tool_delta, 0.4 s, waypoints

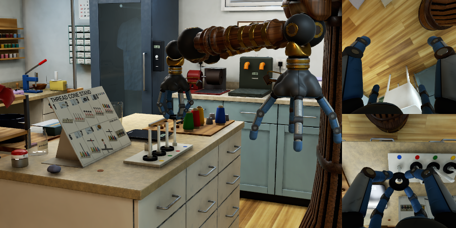R 18 361 2066, 0 100 0, -92 0 -38, 51, tips 0 -36 178, 36 -1 177, 1 35 178, -36 0 178. L 335 279 1265, 0 100 0, 18 0 98, 195, tips 0 110 179, 110 0 179, 0 -110 179, -110 0 179. Base. Camera 1376, 0 17 99, 100 0 0

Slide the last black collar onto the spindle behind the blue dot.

R501500565500500500485t501513494i484501493m504484494r506498498 L500500500500500500500 B500500500
